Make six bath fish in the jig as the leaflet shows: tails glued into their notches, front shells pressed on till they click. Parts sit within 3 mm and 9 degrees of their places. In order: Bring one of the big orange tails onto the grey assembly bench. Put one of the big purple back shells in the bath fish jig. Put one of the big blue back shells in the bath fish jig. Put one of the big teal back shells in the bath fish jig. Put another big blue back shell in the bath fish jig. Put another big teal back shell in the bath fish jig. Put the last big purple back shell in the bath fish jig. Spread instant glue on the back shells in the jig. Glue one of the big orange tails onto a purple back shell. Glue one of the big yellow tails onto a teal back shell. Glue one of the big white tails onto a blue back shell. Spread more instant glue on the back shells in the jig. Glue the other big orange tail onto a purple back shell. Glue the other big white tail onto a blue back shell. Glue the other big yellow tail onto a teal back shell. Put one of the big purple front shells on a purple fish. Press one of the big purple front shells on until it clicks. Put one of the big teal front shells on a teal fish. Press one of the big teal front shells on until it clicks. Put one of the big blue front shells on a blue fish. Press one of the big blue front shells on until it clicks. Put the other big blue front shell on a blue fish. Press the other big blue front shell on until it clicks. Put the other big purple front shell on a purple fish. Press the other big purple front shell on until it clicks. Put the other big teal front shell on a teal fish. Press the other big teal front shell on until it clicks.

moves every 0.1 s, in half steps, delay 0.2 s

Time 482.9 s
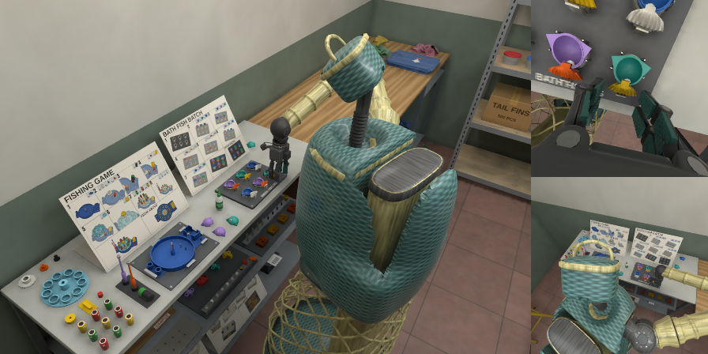C537 R526771614501600500554500584058e616664677

R461446449
R440456422
R427474407500502500500e372468479
R423490400e362484474
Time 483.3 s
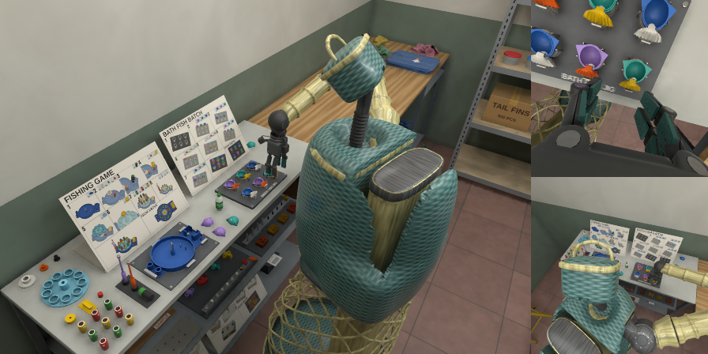C537 R522759608500600500555500584068e611657675

R425498402498502501500e359490464
R424500402e363492457
R423500400498502501500e370496452
R425500400e374500445
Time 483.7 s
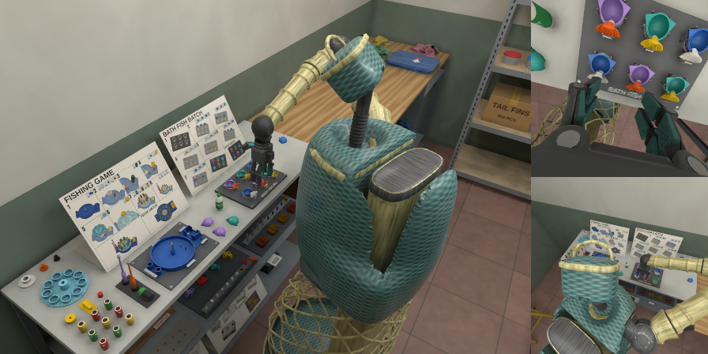C537 R508756590501600501555499583068e581651668

R424500402499502503500e380502437
R424500402e387504433
R422500403e395506430
R419502408498502501500e400512426
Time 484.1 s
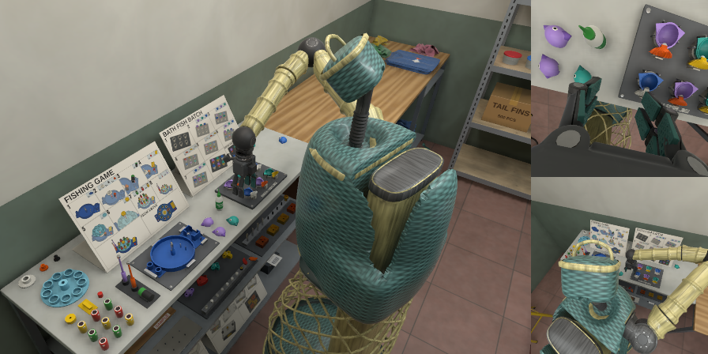C537 R489756565501600500557499582068e552650656

R411508423e409522430
R405514444501502502500e425524442
R419530477e449532464
R442544503499502503500e471538486
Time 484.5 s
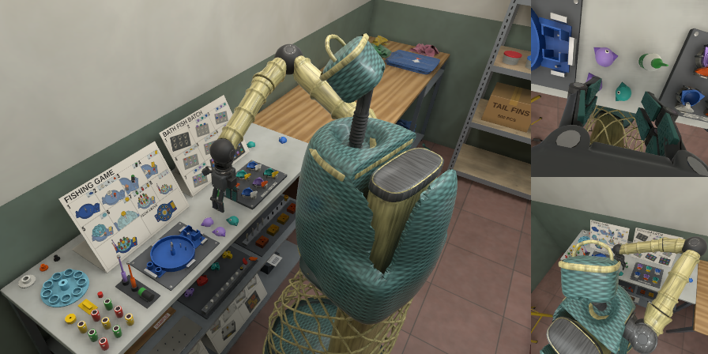C537 R471756545501600500558499582068e529652640

R466540513
R485528511
R493514504
hold
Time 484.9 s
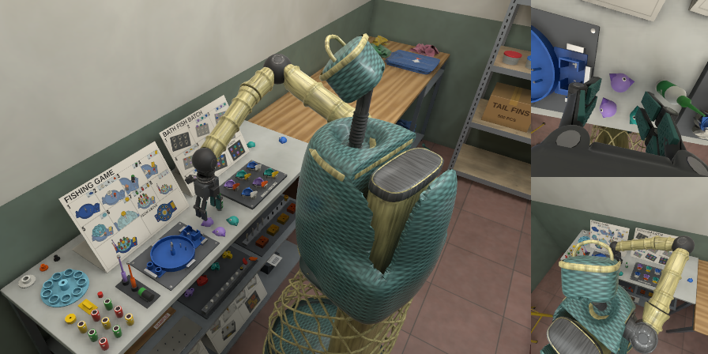C537 R458763543501600500559499581068e521659634

hold
R501500502
hold
hold
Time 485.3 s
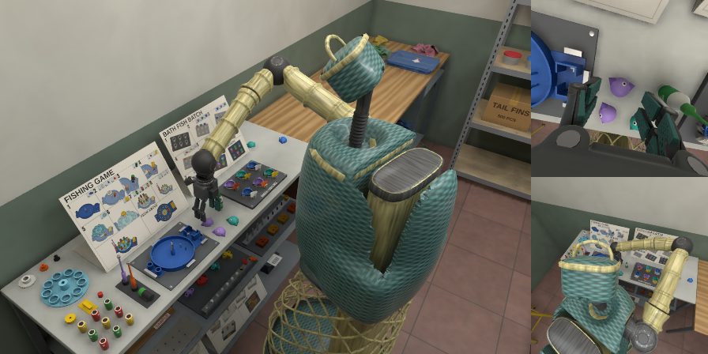C537 R457766544500600500559500581068e520660634

R500524500500502500500
R500548500e489526499
R500552500e487534498
R500544500e489528497
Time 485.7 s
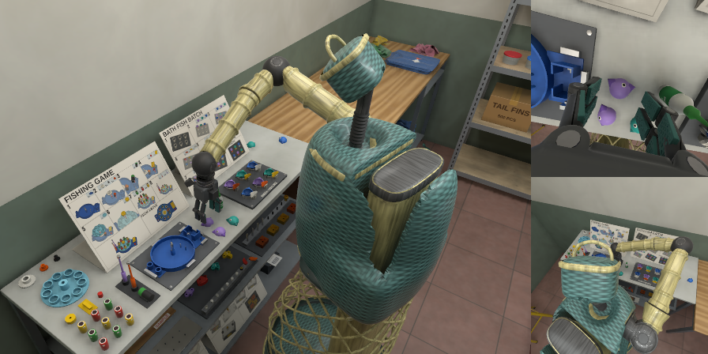C537 R457769544500600500559500580068e520661634

R500530500e493518498
R502520499
R500510500
hold
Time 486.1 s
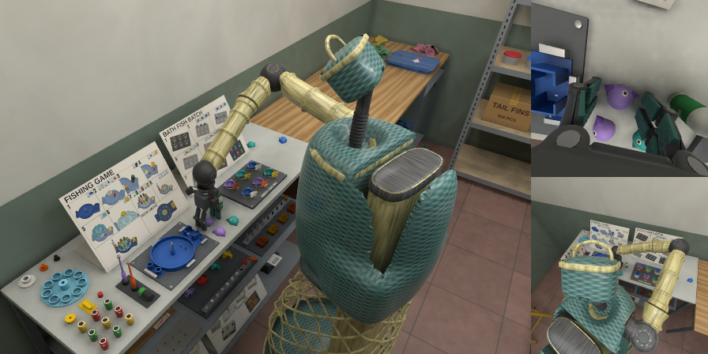C537 R457778544500600500560500580068e517667633

hold
R500502500500500500483
hold
hold
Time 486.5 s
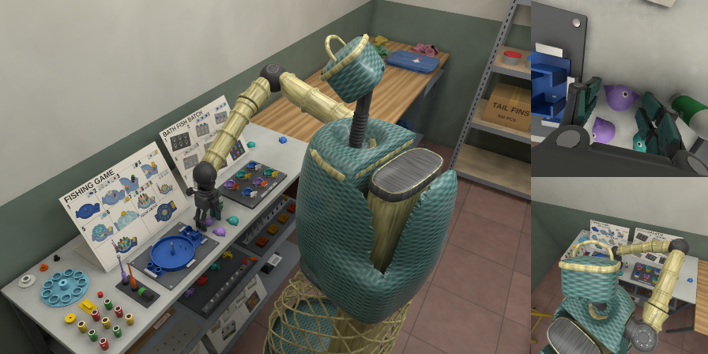C537 R457779544500600500560500580068e517667633

R500504500
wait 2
R500492500500500500490
R500478500
R500456500e510482505
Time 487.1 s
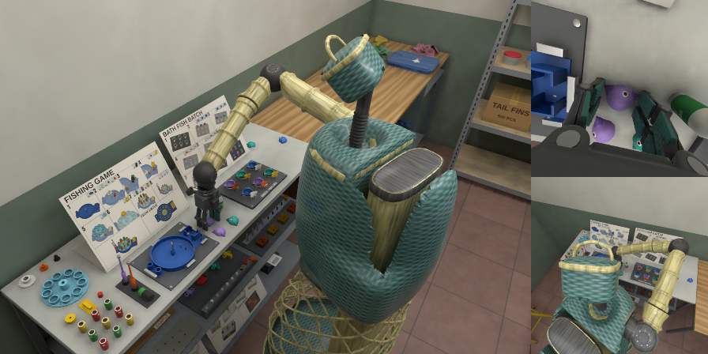C537 R457778544500600500560500580057e517667633

R500436500e518470509
R501412502e523452507
R502394506e533442513
R508392525499498498500e544444522
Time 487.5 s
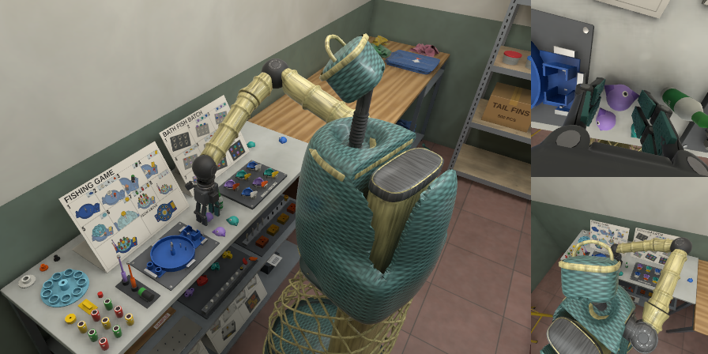C537 R457769544500600500560500580057e520662634

R517404547499496498500e559454536
R528436575499496498500e574472555
R535468598500496500500e583488564
R538490610e588500569
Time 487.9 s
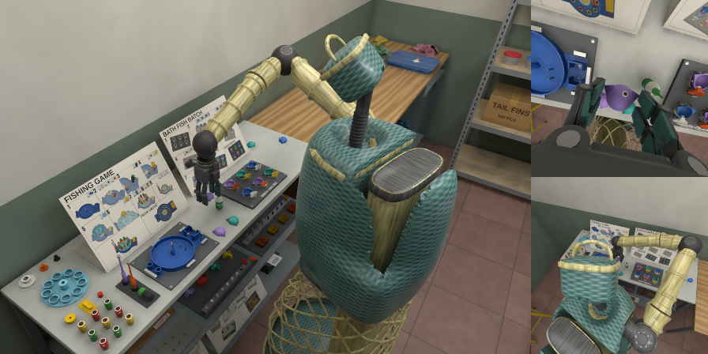C537 R459747549500600500558500581057e530650639

R541498611499498498500e587508565
R539504611501496497500e588510561
R538512608e584514554
R534536596502498499500e571526545
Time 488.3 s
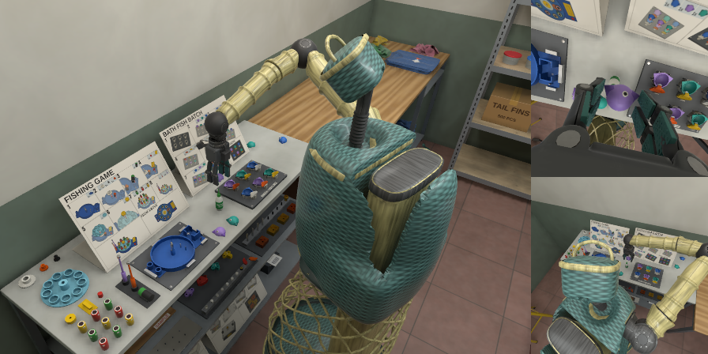C537 R467742572499600499557501582057e549649654

R529560579502498499500e552538538
R517572549502498499500
R506566519500498500500
R501548504
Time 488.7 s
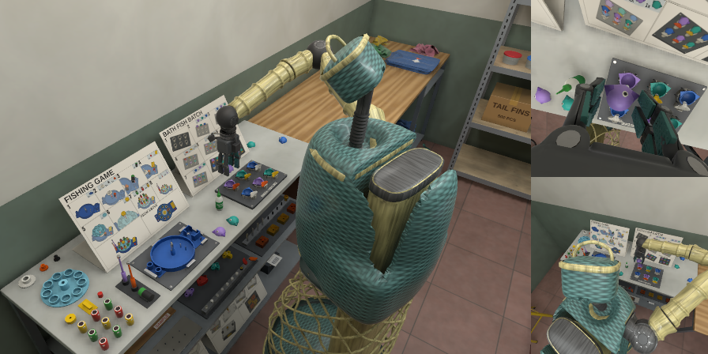C537 R474748592500600499555501584057e565656665

R503530501e494518502
R502514499e496512501
Re498504501
hold
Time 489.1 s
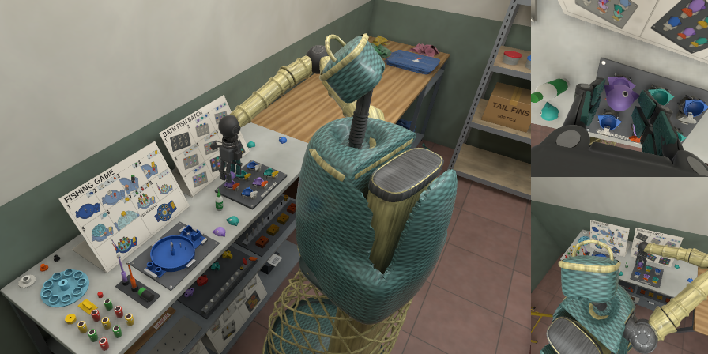C537 R475761596500600500554500584057e564661666

hold
R496516501500498500500
R493532504500496500500
R494534502e487522500
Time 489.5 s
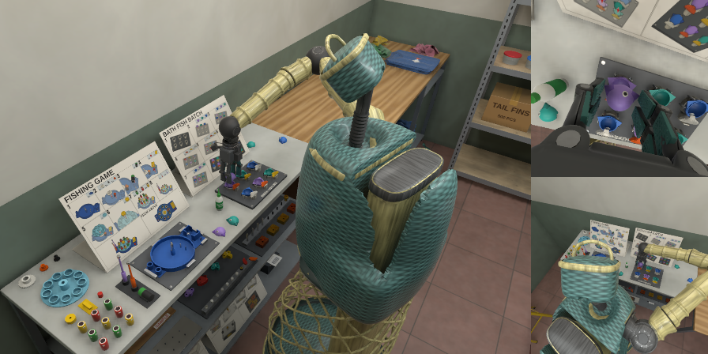C537 R475762596500600499554500584057e564661666

R498526501e492518500
R500518500e493510498
R499512498500500500510e496506499
R499506498500500500509e498504501
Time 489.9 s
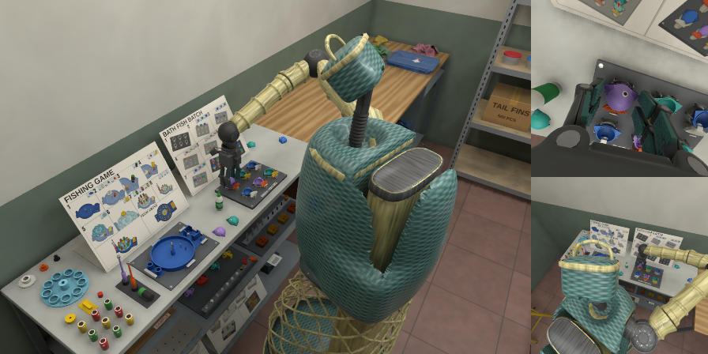C537 R474768597500600499553500585057e562665666

Re500502500
hold
hold
hold
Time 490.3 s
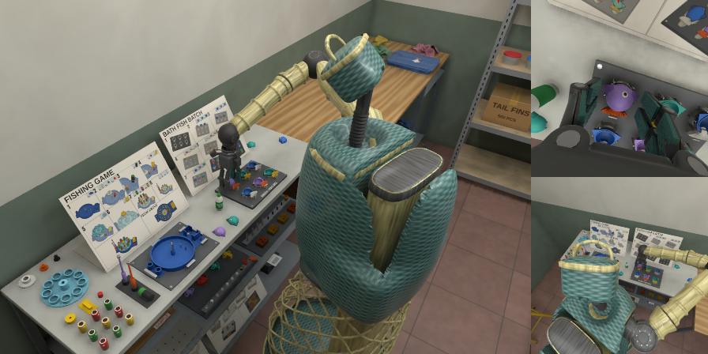C537 R474770597500600499553500585066e562666666

hold
R500484500
R500468500500500500474
R500466500e508484500
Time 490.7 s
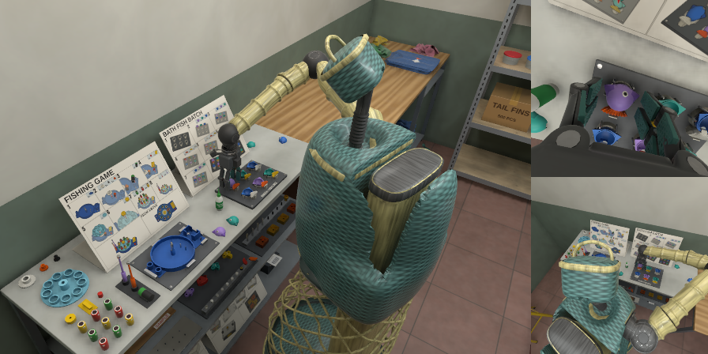C537 R474770597500600499553500585066e562666666

R497474499500500500460e504490499
R496486501500500500460e502494499
R498494501502500499477e500498500
Re497500499
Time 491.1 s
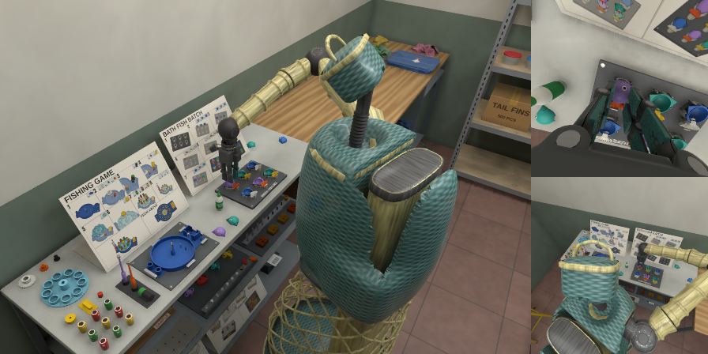C537 R474763597500600499553500585018e563663666

R499502498500500500500
R498508501
R500514500
R500516500
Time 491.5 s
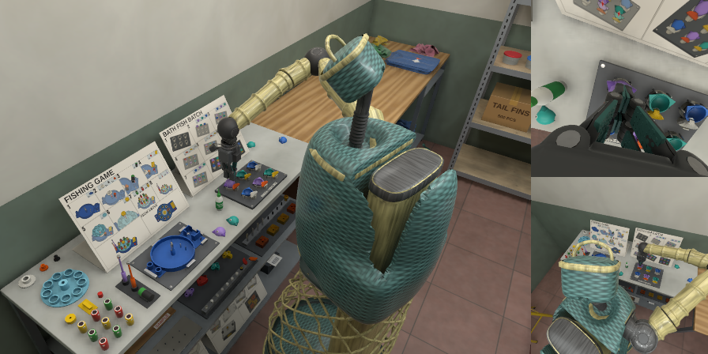C537 R474763597500600500553500585000e563662666

R500516500
R500520500
R500526500
hold
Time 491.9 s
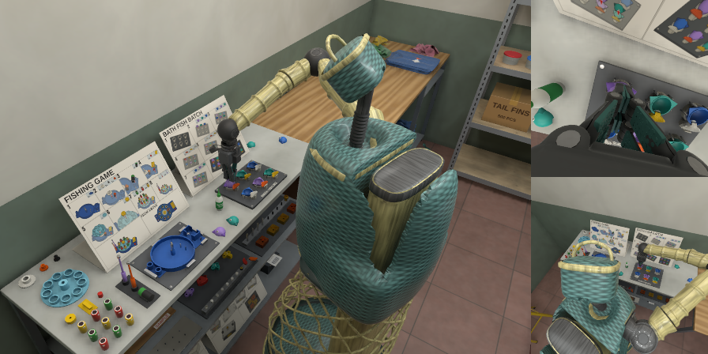C537 R474765597500600500553500585000e563663666

hold
hold
R502514499
R503500497
R514488483500506500500e504494501
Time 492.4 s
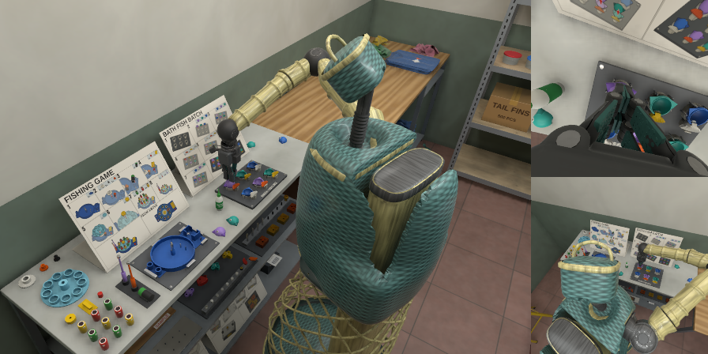C537 R474765597500600500553500585000e562663666

R527474464500516500540e506484498
R544472445500538500540e502472493
R551478430500560500540e494466487
R548488426499568498540e485470484
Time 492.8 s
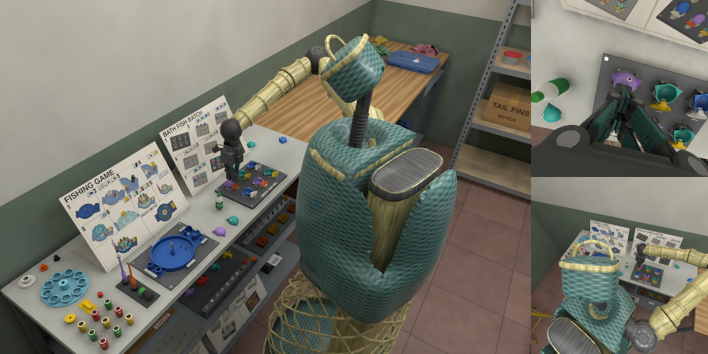C537 R477762593500600500557500582000e563661666

R539496429499570498540e475474481
R527500433500572500540e465478475
R515500433500572500533e454480468
R500500433497572499500e449482464
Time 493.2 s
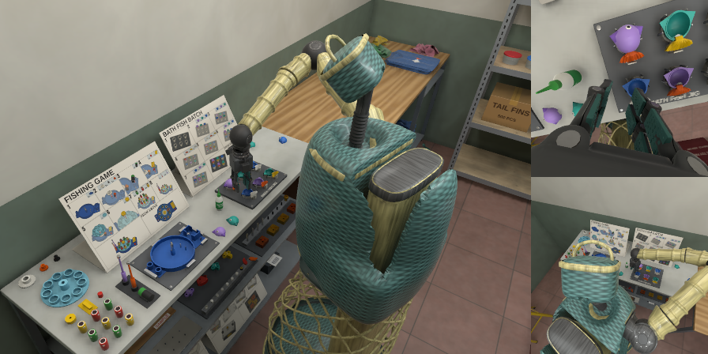C537 R488759576500600500592500538047e560654662

R487502431497572499500e441486458
R477508432500570500500e433492454
R473514433500568500500e433496452
R474520443498558501500e440502454
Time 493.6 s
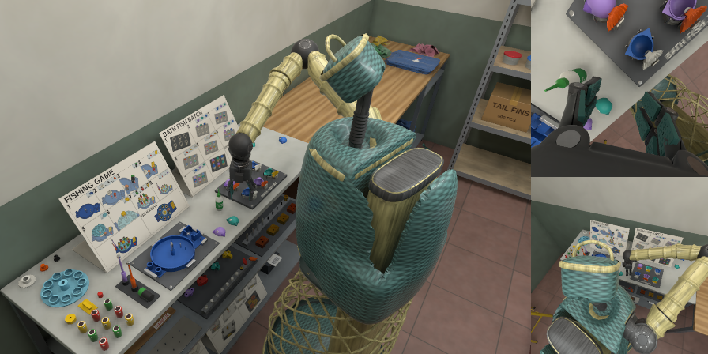C537 R488759563500600500600500491068e548650654

R478524457500546500500e451506465
R485522473500532500500
R490516482498518501500
R497508490
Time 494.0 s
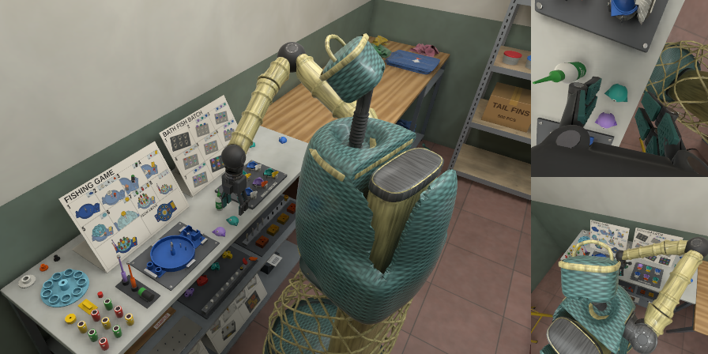C537 R482764550500600501584500446068e534650643

hold
R500500500500500500500
hold
R500504500
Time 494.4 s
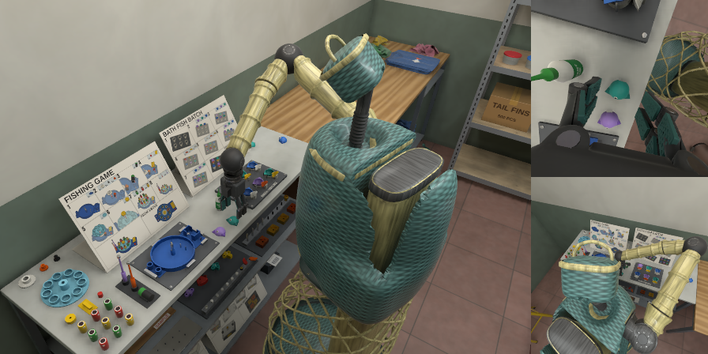C537 R481766548500600500581500442068e532651641

R500524500
R501544497e482528497
R499550498e480534496
R499544498e484526497
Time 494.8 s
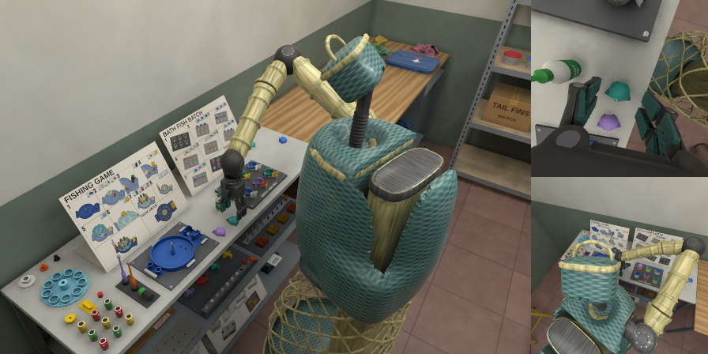C537 R481770548500600500581499441068e531652641

R500532500e489518497
R500518500e494512500
R500508500
hold
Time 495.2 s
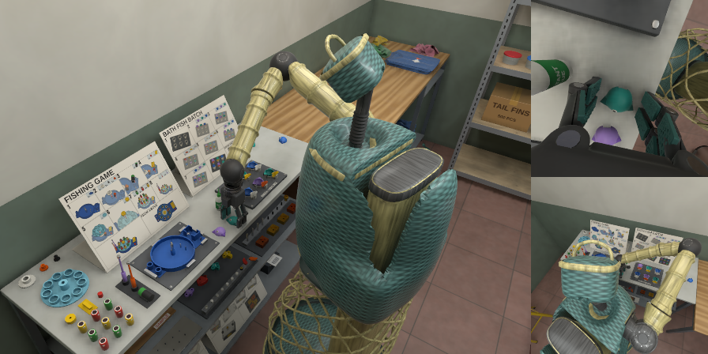C537 R481778548500600500581499441068e527658640

hold
R500502500500500500483
hold
hold
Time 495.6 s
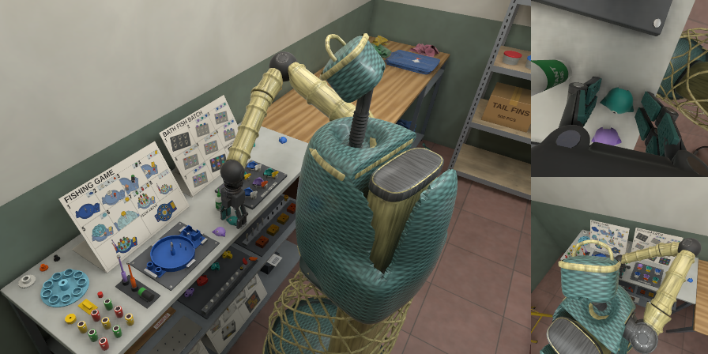C537 R481779548500600500581500441068e527659640

hold
hold
hold
R502494499500500500490
R502478499
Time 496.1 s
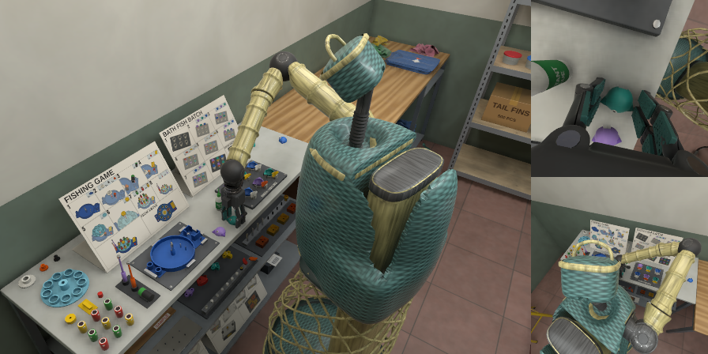C537 R481778548500600500581500441057e527658640

R501456502500504500500e518474505
R500436508500510500500e531464511
R506422534500530500500e554452525
R514420558499552498500e577442539
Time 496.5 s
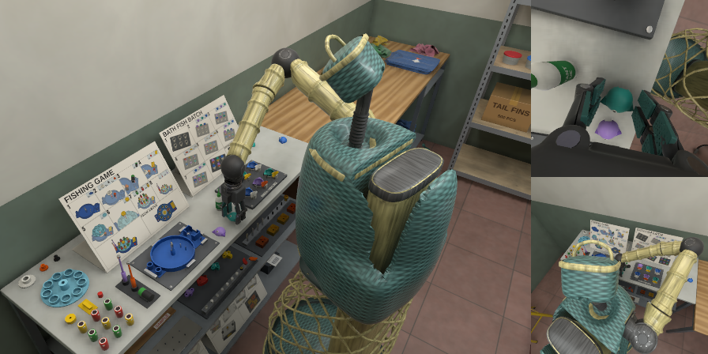C537 R481773548500600500580500440057e529655641

R523446587499564498500e591456549
R527474607500568500500e596476552
R528492617500568500500e600484553
R528498617499568498500e596488547
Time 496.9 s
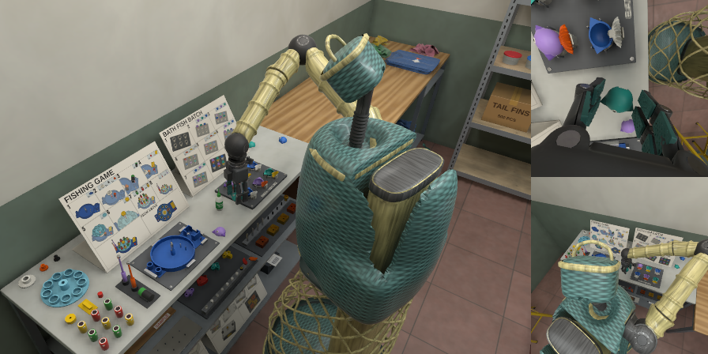C537 R485758563500600500550500413057e545644649

R526500616501568497500e593492542
R522502617502568499500e588496535
R511504616502568499500e578500528
R497506612502566499500e559502521
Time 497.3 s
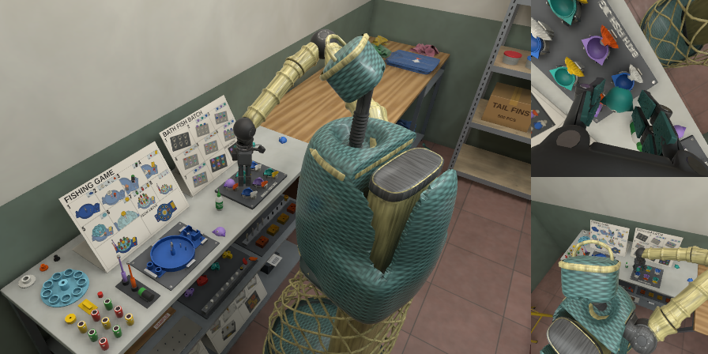C537 R491757589500600499499499400057e567642660

R479512588502554499500e524508511
R467518561502540499500e497510503
R470520537502526499500e483512499
R479514519502514499500
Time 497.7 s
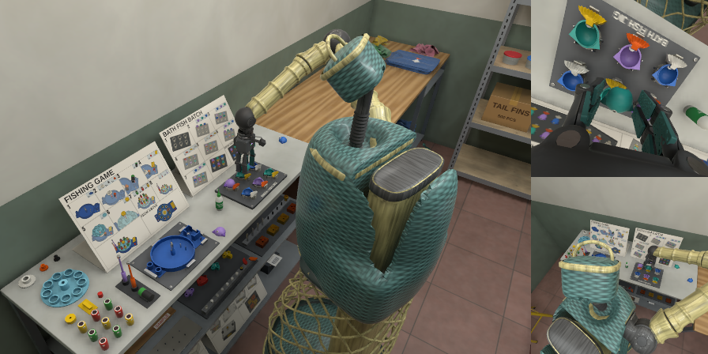C537 R489759611500600499455499411057e580643665

R490506507
hold
hold
hold
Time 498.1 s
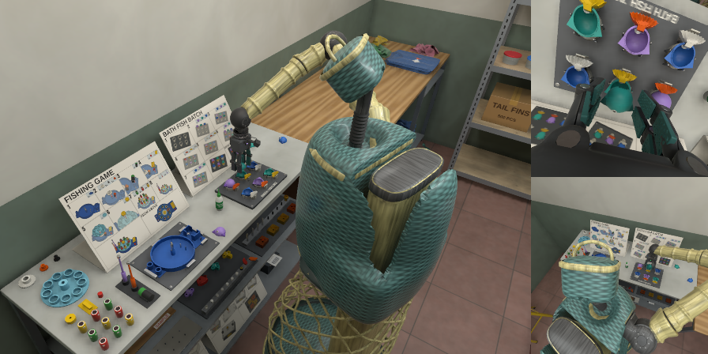C537 R485762615500600500447500415057e577645665

R504516499498498501500
R505532496498496501500
R505534496
R502526499
R500518500e495514504
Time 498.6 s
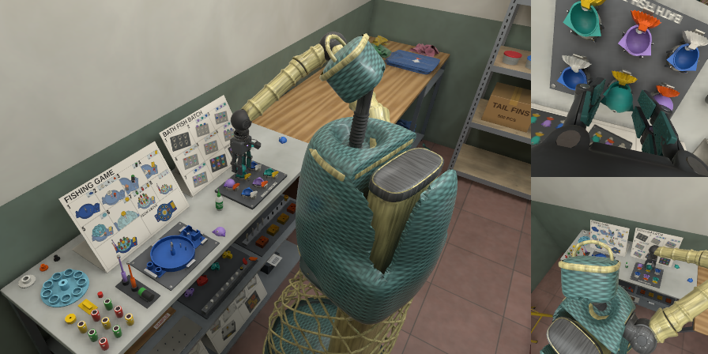C537 R486765615500600499448500414057e577646666

R500512500500500500510e497512503
R500506500500500500509e498504501
Re500498500
hold
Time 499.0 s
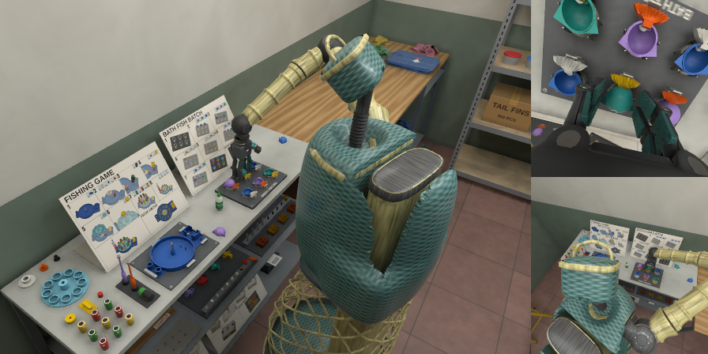C537 R486770615500600499448499414058e575649666

hold
hold
R499484498
R499468498500500500474e512486498
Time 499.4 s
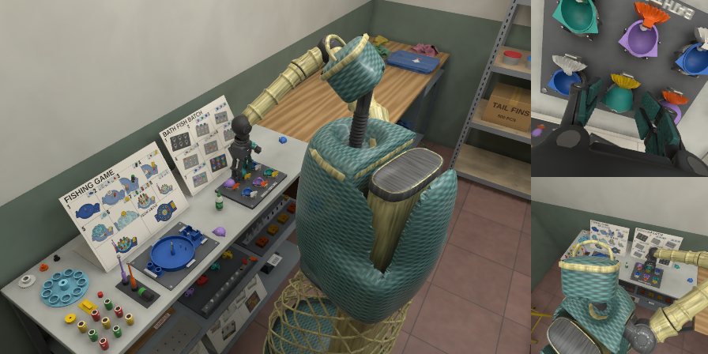C537 R486770615500600499448499414066e575649666

R499466498e512486498
R498474501e510490499
R499486503
R500496500
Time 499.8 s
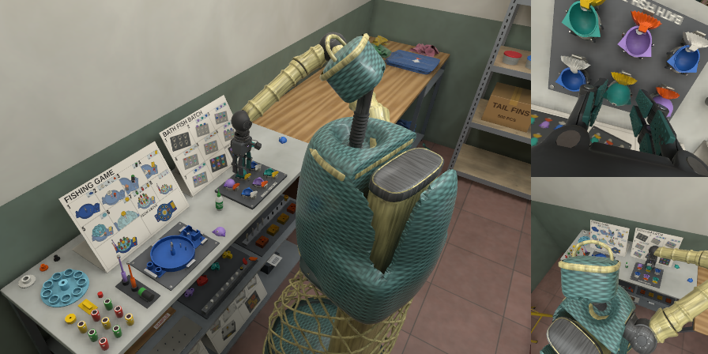C537 R486765615500600499448499414050e577646666

hold
R499500498500500500460
hold
R500500500
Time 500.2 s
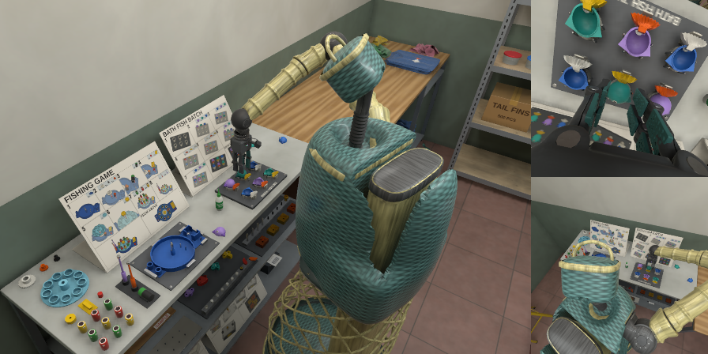C537 R486763615500600499449499414040e578646666

hold
hold
hold
hold
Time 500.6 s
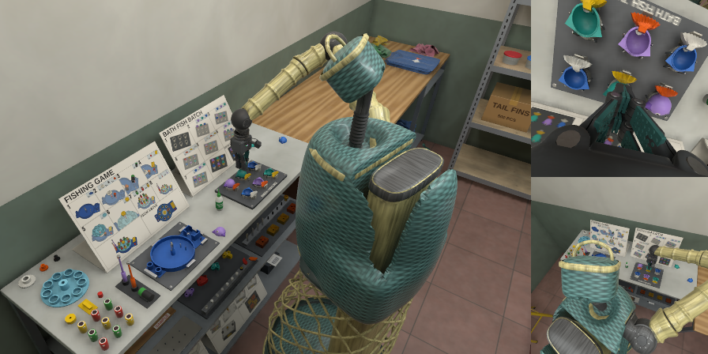C537 R486763615500600499449499414000e578646666

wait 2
R500506500
R500514500
R500518500
R498516501
R500522500
R500526500
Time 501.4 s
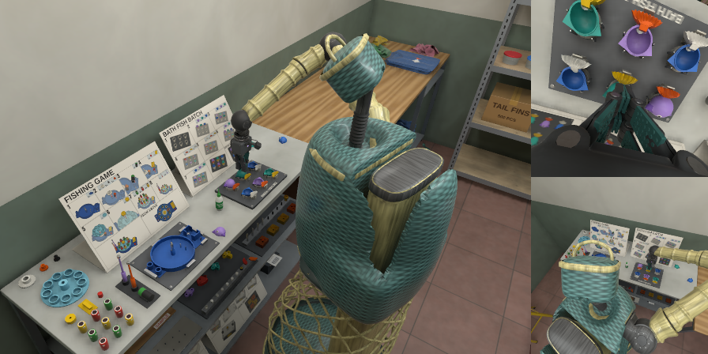C537 R486765615500600499449499414000e577646666

R500526500
R500526500500500500500
hold
hold
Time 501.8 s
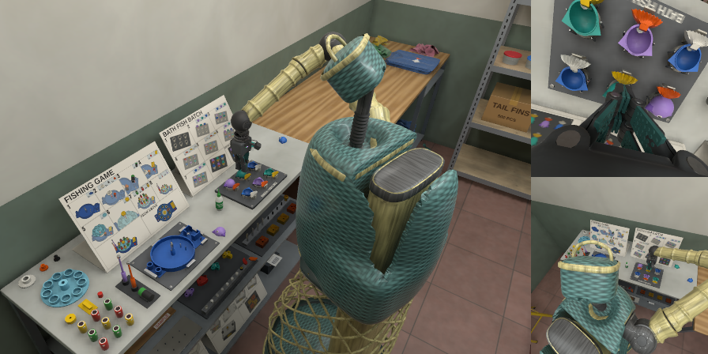C537 R486765615500600500449500414000e576646665

R500514500e499512504
R501502504e508508506
R507488521
R514476546500500500540
R526472578500502500540e565494515
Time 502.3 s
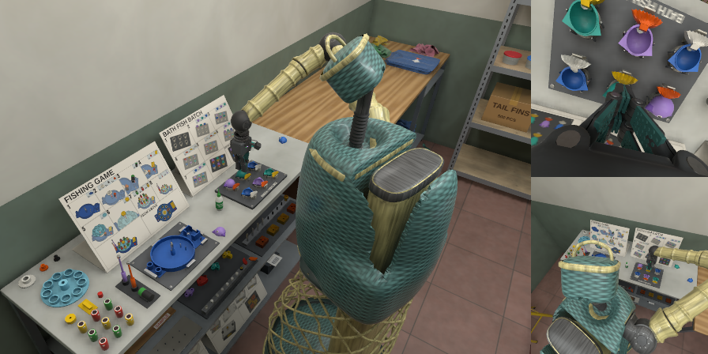C537 R486765615500600500449500414000e577647666

R535480604500504500540e582506523
R538490616500502500540e584516522
R539496618500502500531e577518518
R536500616502504499500e570520516
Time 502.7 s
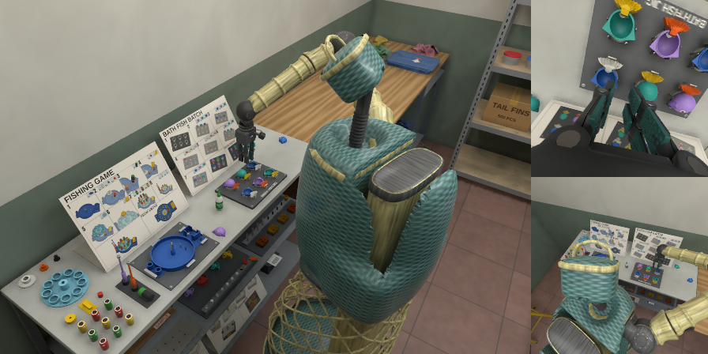C537 R490760628500600500448500415024e591646669

R536500616502504499500e562520512
R536502616502504499500e557520509
R532500618502506499500e549520508
R518500618e528520508
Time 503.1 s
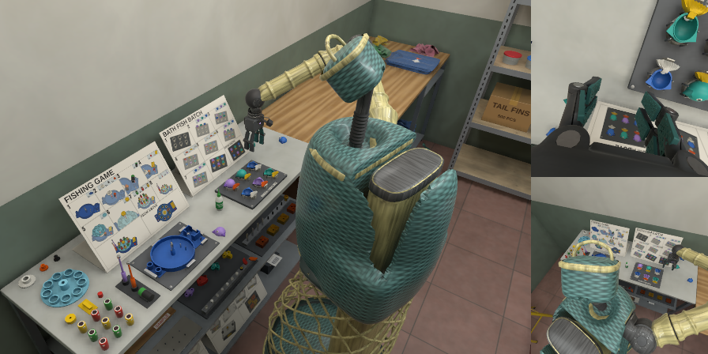C537 R499760658500600499445499416068e608651673

R499500618502504499500e504520507
R461500604502506499500e462520506
R427502590502506499500e423520503
R404504576e399522500
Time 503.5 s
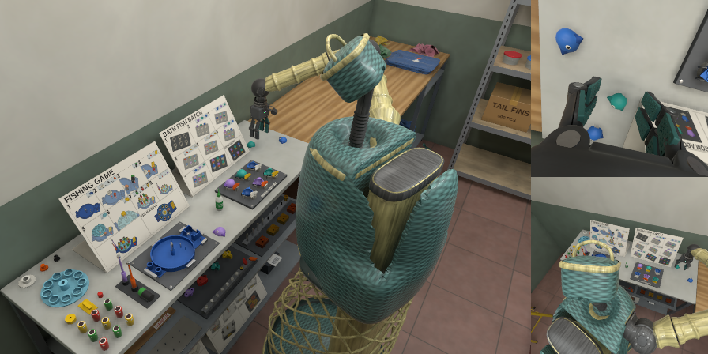C537 R504759684500600499442499418068e615656675

R399508565502502499500e392528496
R415518551503504501500e406528494
R436528537e427532495
R457526522e453526496
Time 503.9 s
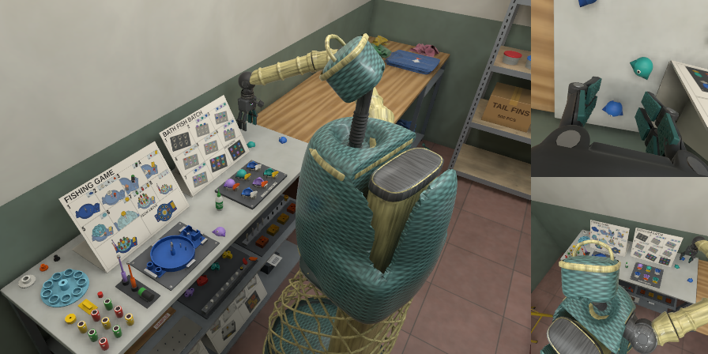C537 R486760703501600498440499420068e595662675

R474520510e470514497
R486508502e487508500
hold
hold
